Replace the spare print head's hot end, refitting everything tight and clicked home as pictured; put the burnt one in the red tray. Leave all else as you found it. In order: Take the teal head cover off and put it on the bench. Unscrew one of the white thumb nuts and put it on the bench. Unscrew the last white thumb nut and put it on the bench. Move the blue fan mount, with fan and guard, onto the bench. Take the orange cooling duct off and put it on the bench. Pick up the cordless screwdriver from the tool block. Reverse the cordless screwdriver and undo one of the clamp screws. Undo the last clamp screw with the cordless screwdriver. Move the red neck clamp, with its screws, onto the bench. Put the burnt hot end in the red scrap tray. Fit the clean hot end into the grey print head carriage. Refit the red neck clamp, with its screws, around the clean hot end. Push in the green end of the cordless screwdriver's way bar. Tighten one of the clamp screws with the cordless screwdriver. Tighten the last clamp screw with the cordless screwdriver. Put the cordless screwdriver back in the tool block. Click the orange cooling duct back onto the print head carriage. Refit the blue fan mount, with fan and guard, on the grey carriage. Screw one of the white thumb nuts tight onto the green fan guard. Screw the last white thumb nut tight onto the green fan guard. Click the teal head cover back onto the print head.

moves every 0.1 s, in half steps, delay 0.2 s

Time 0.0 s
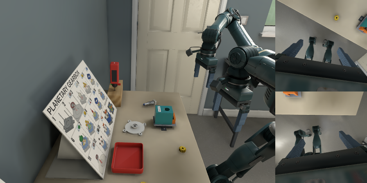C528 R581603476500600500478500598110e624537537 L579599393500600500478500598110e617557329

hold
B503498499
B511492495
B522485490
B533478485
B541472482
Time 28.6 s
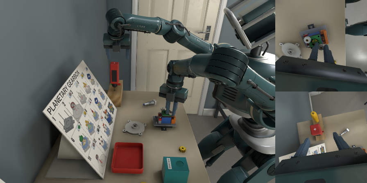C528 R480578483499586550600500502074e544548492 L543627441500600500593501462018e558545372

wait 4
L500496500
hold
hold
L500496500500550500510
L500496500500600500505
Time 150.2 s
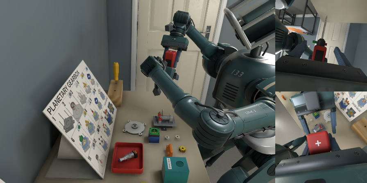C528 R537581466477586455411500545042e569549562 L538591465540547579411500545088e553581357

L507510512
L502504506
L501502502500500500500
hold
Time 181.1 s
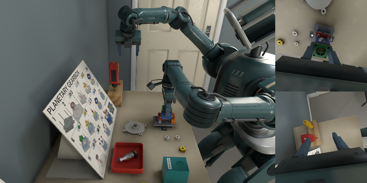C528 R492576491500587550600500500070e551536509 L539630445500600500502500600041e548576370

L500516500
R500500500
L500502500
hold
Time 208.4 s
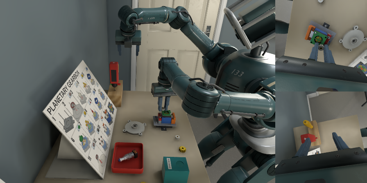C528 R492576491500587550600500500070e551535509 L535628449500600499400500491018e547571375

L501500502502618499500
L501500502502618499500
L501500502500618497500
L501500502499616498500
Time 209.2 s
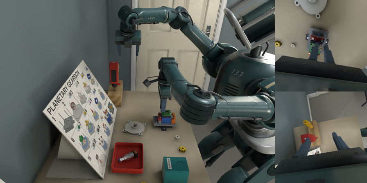C528 R492576491500587550600500500070e551535509 L534628449500600500511500599018e547576375

L503500500500616497500e500502500
L503500500500608500500
L503500500500568500500
hold
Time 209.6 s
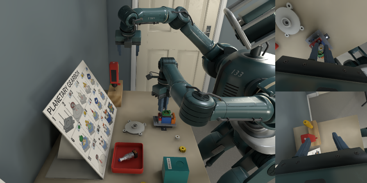C528 R492576491500587550600500500070e551536509 L535628449500600500584500555018e546578375

L500500500499504498500
hold
hold
L502500499500450500510
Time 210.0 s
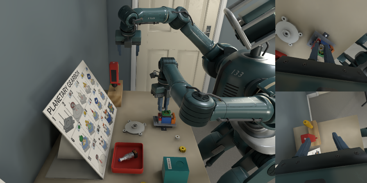C528 R492576491500587550600500500070e551536509 L535628449500600500593500536018e546578375

L502500499500400500505
L500500500500384500500
L500500500501384502500
L500500500500384500500
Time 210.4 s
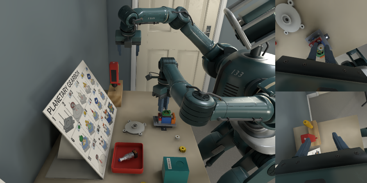C528 R492576491500587550600500500070e551536509 L535628449500600500566500575023e546578375

L500500500500382500500
L500500500500382500500e501486502
L500500500500382500500
L500500500498384501500
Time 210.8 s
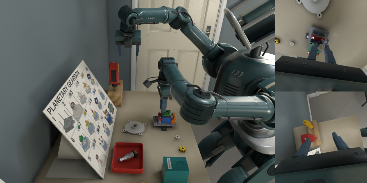C528 R492576491500587550600500500070e551536509 L535628449501600500483500599023e546576375

L500500500498384501500
L500500500501384502500
L500500500501384502500e505480496
L500500500500382500500
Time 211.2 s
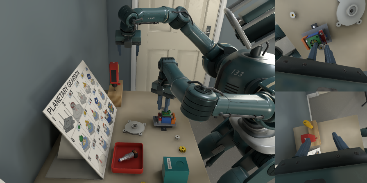C528 R492576491500587550600500500070e551535509 L535628449500600500413500549023e547574375

L500498500500382500500
L500498500500384500500
L500500500500384500500
L500500500498384501500
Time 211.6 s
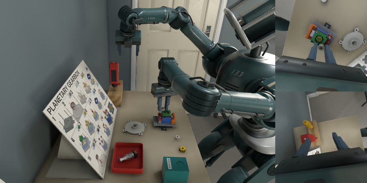C528 R492576491500587550600500500070e551536509 L535627449500600500407501463023e548570375

L500500500498382501500
L500500500500384500500
L500500500500382500500
L500500500501382502500e507474502
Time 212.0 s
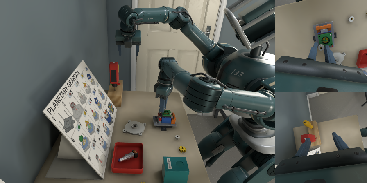C528 R492576491500587550600500500070e551535509 L535628449500600500470500405023e548567375

L500500500498384501500
L500498500500386500500
L498500501500384500500
L499500498500384500500
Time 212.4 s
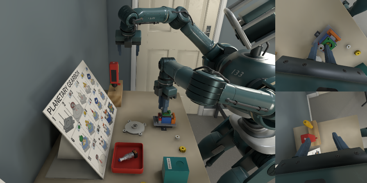C528 R492576491500587550600500500070e551535509 L535628449500600500556500417023e549562376

L500500500500392500500
L500500500500432500500
L500500500500476500500
hold
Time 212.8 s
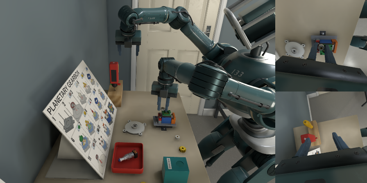C528 R492576491500587550600500500070e551535509 L535628449500600500599500483023e551558377

hold
L500500500500548500486
L500500500500594500500
L500500500500610500500
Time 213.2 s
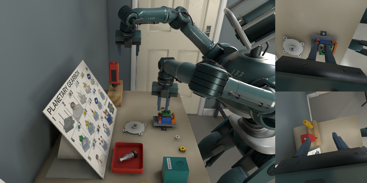C528 R492576491500587550600500500070e551535509 L535628449500600500599500483023e551557377

L500500500500612500500
L500500500500612500500
L500500500500612500500
L500500500500612500500
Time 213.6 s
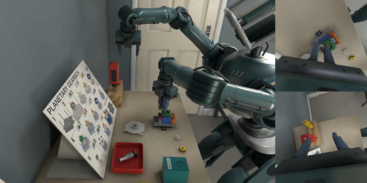C528 R492576491500587550600500500070e551535509 L535628449500600500554500416017e549562376

L500500500500610500500e497510500
L500500500500612500500
L500500500500612500500
L500500500499610498500
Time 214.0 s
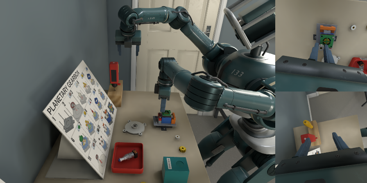C528 R492576491500587550600500500070e551535509 L535628449500600500472500404017e549566375

L500500500499612498500
L500500500500612500500
L501500502500612500500
L501500502500612497500
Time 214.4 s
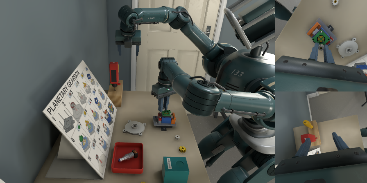C528 R492576491500587550600500500070e551535509 L535628449500600500410500457017e548569375

L501500502500612497500
L501500502500612497500
L501500502500612497500
L501500502500612497500
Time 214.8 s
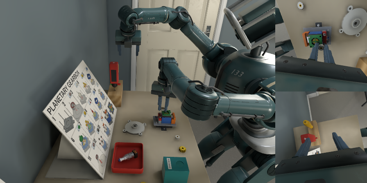C528 R492576491500587550600500500070e551535509 L535628449500600500408500540017e547573375

L501500502499614498500e498506501
L501500502499614498500
L501500502499614498500
L501500502500614497500
